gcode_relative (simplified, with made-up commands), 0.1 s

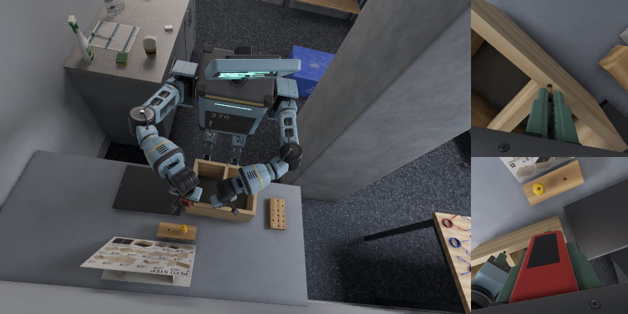R 562 -143 1143, -1 -1 -100, -17 -98 1, 42. L 519 13 982, 1 1 -100, 46 -89 0, 6. Base. Camera 847 -61 2058, -49 10 -87, -7 99 15

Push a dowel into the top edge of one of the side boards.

T1 G91 G1 X0.0 Y0.0 Z0.0 A0.0 B0.0 C0.0 S31.9
T2 G91 G1 X0.0 Y0.0 Z-2.6 A0.0 B0.0 C0.0 S0.0
